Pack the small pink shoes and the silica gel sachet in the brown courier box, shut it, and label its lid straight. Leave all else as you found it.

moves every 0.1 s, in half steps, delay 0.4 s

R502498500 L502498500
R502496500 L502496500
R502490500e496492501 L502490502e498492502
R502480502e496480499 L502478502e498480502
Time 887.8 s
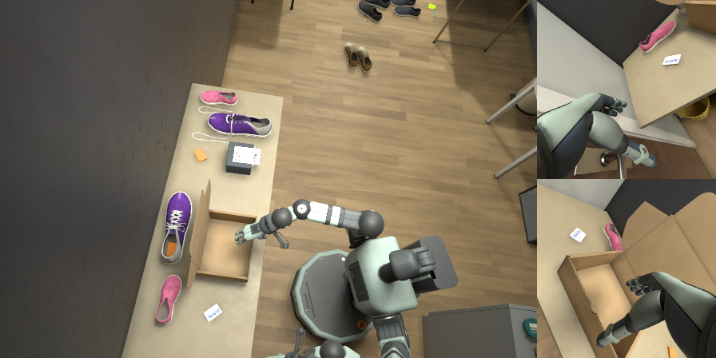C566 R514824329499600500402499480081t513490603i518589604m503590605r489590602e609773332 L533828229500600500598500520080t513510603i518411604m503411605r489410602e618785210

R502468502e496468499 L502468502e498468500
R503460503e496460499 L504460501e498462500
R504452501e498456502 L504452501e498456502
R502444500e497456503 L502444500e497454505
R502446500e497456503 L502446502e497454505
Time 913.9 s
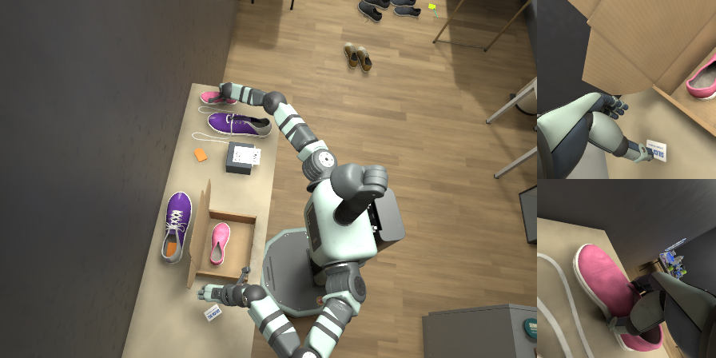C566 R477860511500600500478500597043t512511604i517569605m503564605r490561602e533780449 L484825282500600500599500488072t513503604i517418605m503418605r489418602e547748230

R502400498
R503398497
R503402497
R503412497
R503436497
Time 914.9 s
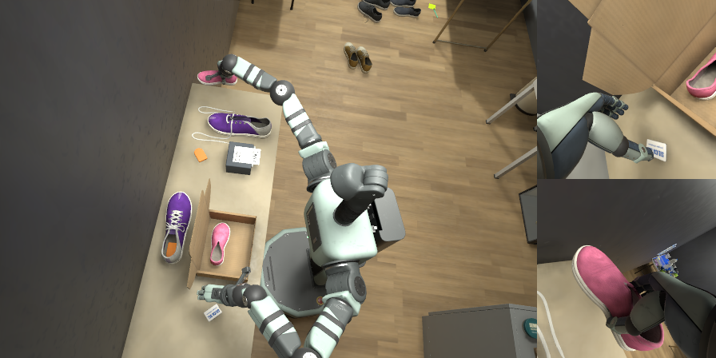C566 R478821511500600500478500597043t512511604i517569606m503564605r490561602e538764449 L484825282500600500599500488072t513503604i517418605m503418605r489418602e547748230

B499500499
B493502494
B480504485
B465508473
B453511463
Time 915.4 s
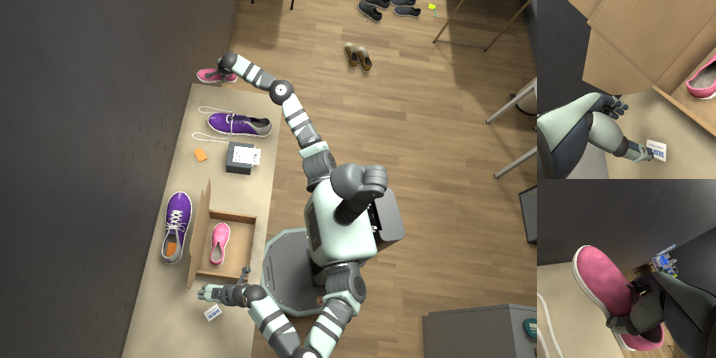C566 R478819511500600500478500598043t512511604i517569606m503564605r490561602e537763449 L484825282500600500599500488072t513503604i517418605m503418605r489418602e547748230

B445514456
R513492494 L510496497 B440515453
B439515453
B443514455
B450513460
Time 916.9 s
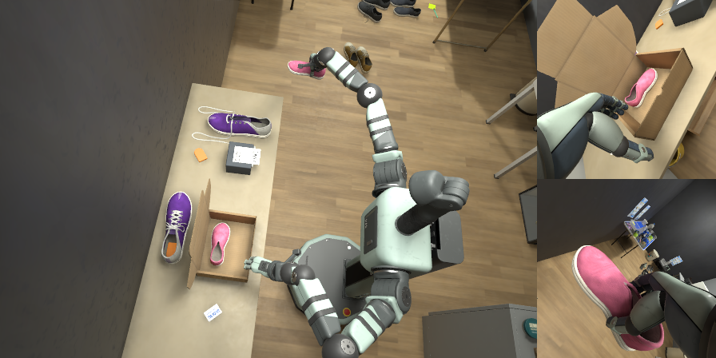C566 R577819527500600500505500600043t512511604i517569606m503564605r490561602e619763451 L523826305501600500592500462072t513503604i517418605m503418605r489418602e570748238

hold
hold
hold
R497498472500494500500 L497500490500502500500t500497500i500503500m500503500r500504500
R487500446500488500500 L488500482500506500500t500495500i500505500m500505500r500505500
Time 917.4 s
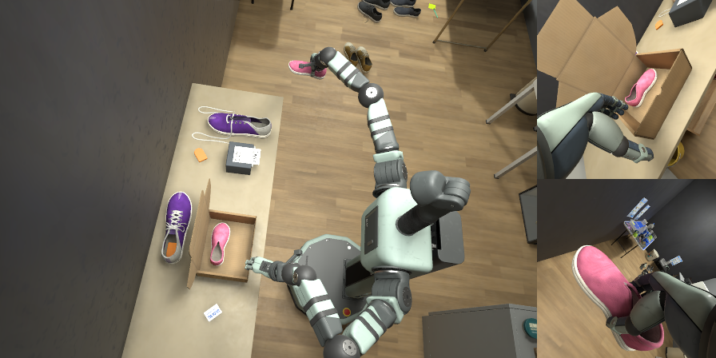C566 R579819527500600500505500600043t512511604i517569606m503564605r490561602e619763451 L524825304500600500592500462072t513503604i517418605m503418605r489418602e570748237

R474500418501480502500 L479502473500510500500t500495500r500505500
R465500401501476502500 L471504468500512500500t500495500i500504500m500505500r500505500
R460502392500472500500 L469504467500512500500t500499500i501500500m500500499
R460502392499472498500 L467502468501512502500t500494500i500503500m500502500
R461502394498472501500 L468502470501512502500t500499500i500501500
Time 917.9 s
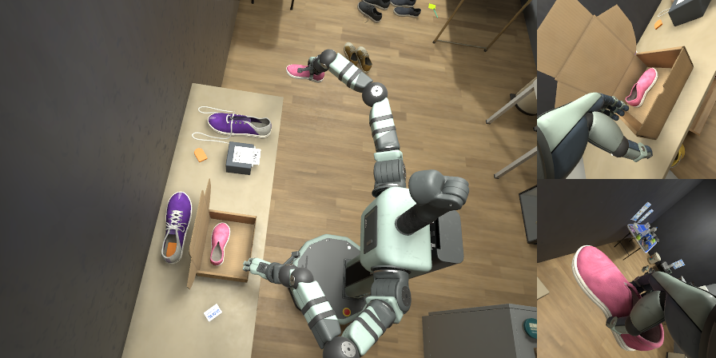C566 R576819520500600500499500600043t512511604i517569606m503564605r490561602e624762452 L522825303500600500591500459065t513500605i517422605m503422605r489422602e571749236

R462502396498474501500 L468500470500512500500t500498500m500501500
R464502395498474501500 L470498469500512500500t500491500i500505500m500504500
R463500393498472501500 L470498469500512500500t499500500i500502500m500501500
R463498393498472501500 L470500469500514500500t500502500
R461498394500472500500e471454484 L469500467500514500500
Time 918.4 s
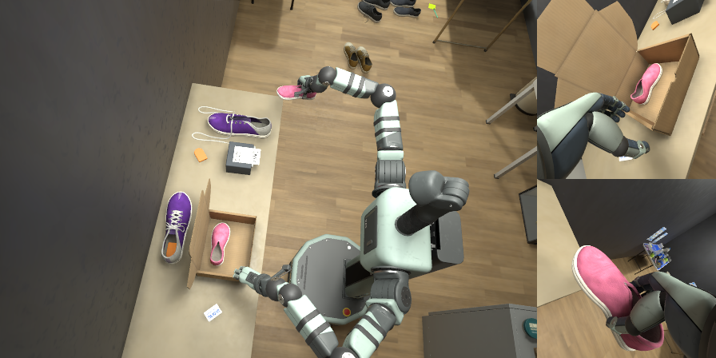C566 R565820494499600501475499597043t512511604i517569606m503564605r490561602e633766454 L513827295500600500586500449057t513495605i517425605m503425605r489426602e573753230

R461500394500474500500e462440475 L467500468500512500500
R464500395500474500500e458442473 L468502470500512500500t500501500
R464500395498474501500 L470504469500512500500
R463500397497472499500 L471504470501512502500
R463500397498472501500 L469504471501512502500
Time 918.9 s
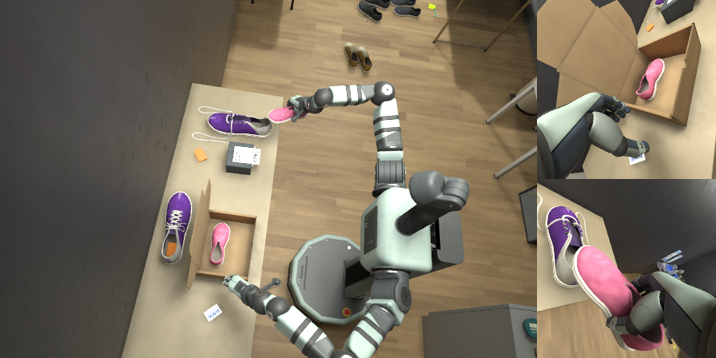C566 R555821467500600501452499588043t512511604i517569606m503564605r490561602e630760452 L504826287500600500580500439055t513494605i517427605m503426605r489426602e573756228

R462500396498472501500 L471508470500512500500
R462500396500474500500 L471510470500512500500
R462502396500474500500 L471512470500512500500
R462502396498472501500e441484457 L470514473500512500500
R463502397498472501500e442490456 L472516474500512500500
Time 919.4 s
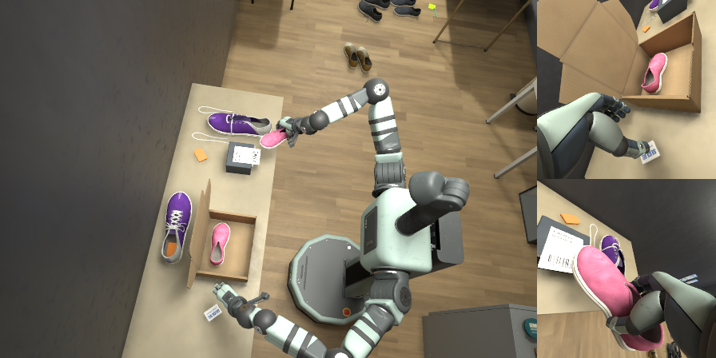C566 R545822440500600500432500574043t512511604i517569606m503564605r490561602e618748445 L495828280500600500572500431055t513495605i517427605m503426605r489426602e571758229

R462502400498474501500e441490450 L473516476500510500500
R462502400500474500500e440490444 L476518477501510502500
R461502398500472500500e442494443 L481520481501508502500
R463504397500472500500e444498442 L488522486500506500500
R464506399498474501500 L494528492
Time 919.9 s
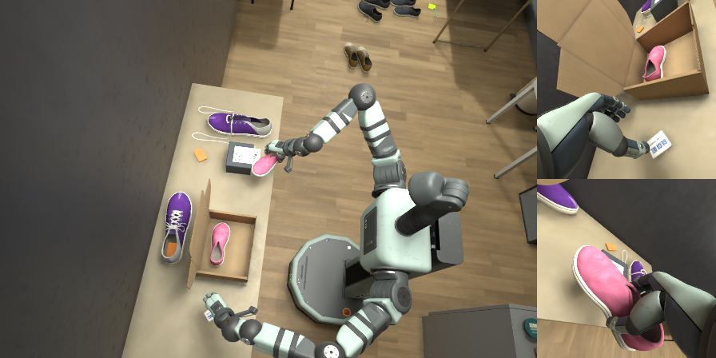C566 R534823412500600500416500555043t512511604i517569606m503564605r490561602e603741433 L487832272500600500564500424055t513495605i517427605m503426605r489426602e566761233

R462506400499474503500 L498538496498502501500
R462506400499474503500 L502548499
R461506398498472501500 L502552499
R461508398500472500500 L503550501
R462508400500474500500 L503544501
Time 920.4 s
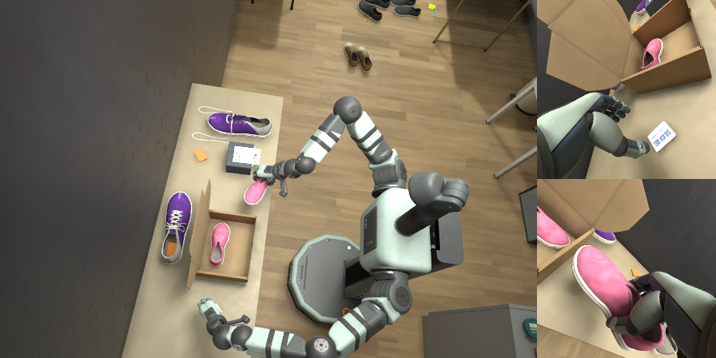C566 R523825385500600500406500533043t512511604i517569606m503564605r490561602e589739418 L482839268500600500560500420055t513495605i517427605m503426605r489426602e562766237

R462510400498474501500e461528437 L503538501
R464512399498474501500e464534438 L504532503
R463514402499472503500 L502526504
R465512405499474503500 L504524503
R472510422500480500500 L504520503
